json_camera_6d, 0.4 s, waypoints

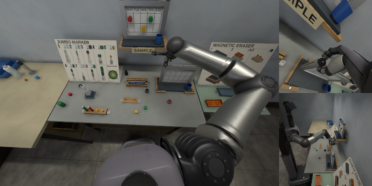R 165 -185 586, 0 52 86, 31 -81 49, 31, tips 12 17 104, 20 61 105, 6 61 105, -8 34 55. Base. Head -12 59. Camera 1412, 0 -52 -86
{"arm": {"position": [0.165, -0.185, 0.586], "rotation": [-0.951, -0.266, 0.160, 0.310, -0.814, 0.490], "gripper": 0.031, "thumb": [0.012, 0.017, 0.104], "index": [0.020, 0.061, 0.105], "middle": [0.006, 0.061, 0.105], "ring": [-0.008, 0.034, 0.055]}, "base": [0.000, 0.000, 0.000], "head": [-0.206, 1.028]}

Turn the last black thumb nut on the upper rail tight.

{"arm": {"position": [0.165, -0.185, 0.586], "rotation": [-0.963, -0.231, 0.137, 0.269, -0.825, 0.496], "gripper": 0.023, "thumb": [0.012, 0.021, 0.104], "index": [0.020, 0.056, 0.105], "middle": [0.006, 0.056, 0.105], "ring": [-0.008, 0.034, 0.055]}, "base": [0.000, 0.000, 0.000], "head": [-0.205, 1.028]}
